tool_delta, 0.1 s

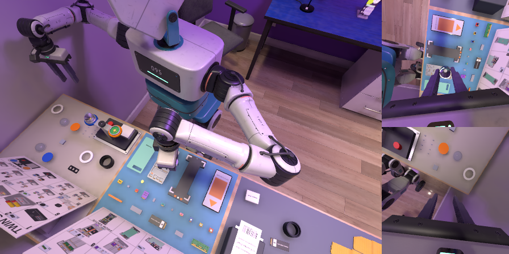R -568 679 645, 0 100 0, -99 0 13, 50. L -50 632 219, 1 100 0, -12 0 -99, 35. Base. Camera 826, 1 87 49, 100 -2 0

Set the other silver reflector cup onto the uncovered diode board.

R500500500500500500500 L449481497500499500496 B500500500
